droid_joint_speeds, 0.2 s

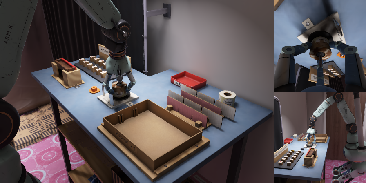R joints -16 12 114 14 33 -116, 423 172 52, 13 22 -97, -51 85 13, 54, tips 0 -34 146, 31 18 146, -30 17 146. Torso joints 167. Base. Camera -21 -557 481, 52 71 -47, 80 -60 -3

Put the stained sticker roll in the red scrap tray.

[-0.02, -0.16, -0.08, -0.09, 0.23, 0.12, 0.73, 0.000, 0.000, 0.000, 0.000, 0.000, 0.000, -0.005, 0.003, 0.003, 0.000, 0.000, 0.000, 0.00]
